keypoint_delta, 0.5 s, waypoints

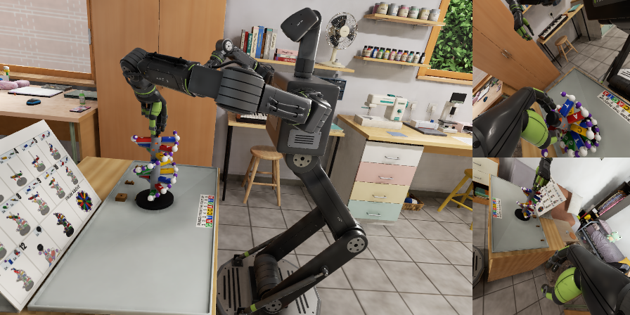R -109 239 1385, 0 100 0, -67 0 -74, 32, tips 15 23 124, 24 70 126, 6 70 125, -10 40 66, -21 39 60. L -213 286 877, 1 100 -1, -8 -1 -100, 40, tips 15 -20 124, 24 -74 126, 6 -75 125, -10 -42 60, -22 -40 54. Base. Camera 547, 4 37 93, 99 -11 0

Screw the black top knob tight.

R500500500503500504497500497t500500500i500501500r500500500l500500500 L502498501543501525452500481t500500500i499500500m500501500r500501506l501501504 B500500500
